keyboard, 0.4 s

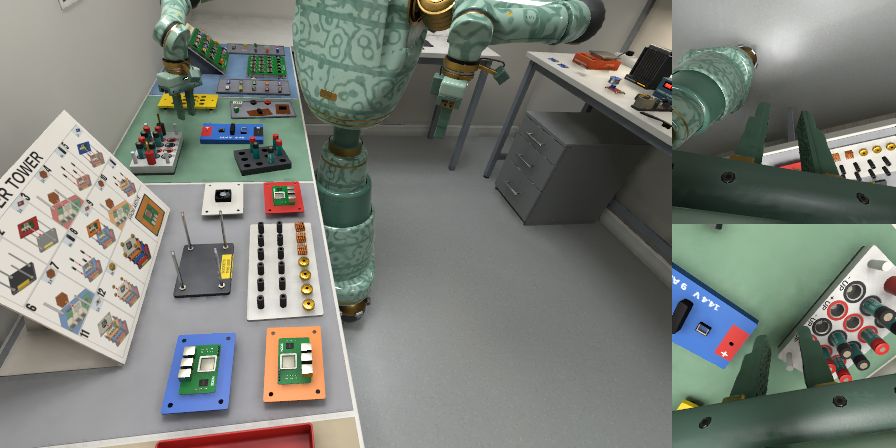R -393 498 1024, 0 100 0, -51 0 -86, 28. L 268 363 768, 0 100 0, -36 0 -93, 28. Base. Camera 1488, 6 65 76, 100 -9 0

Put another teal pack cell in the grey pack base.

R> d93 f9 s3 q4
